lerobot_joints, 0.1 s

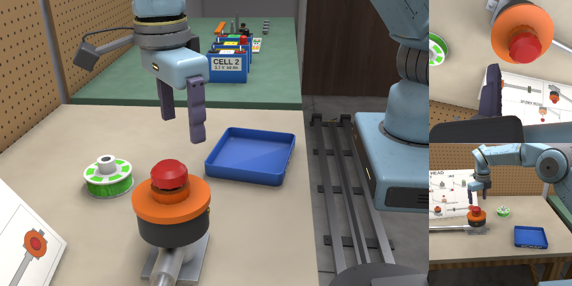R joints -43 43 0 59 -27 93 156, 520 431 213, -1 1 -100, -62 78 1, 72. Torso joints 513. Camera 382 917 426, 14 -87 -46, -99 -14 -3
{"j1.pos": -43.1, "j2.pos": 43.0, "j3.pos": -0.3, "j4.pos": 58.9, "j5.pos": -27.0, "j6.pos": 93.5, "j7.pos": 156.1, "grip.pos": 100, "t1.pos": 512.9}

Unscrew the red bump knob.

{"j1.pos": -45.2, "j2.pos": 49.5, "j3.pos": -4.3, "j4.pos": 46.7, "j5.pos": -26.9, "j6.pos": 100.3, "j7.pos": 166.9, "grip.pos": 100, "t1.pos": 513.0}
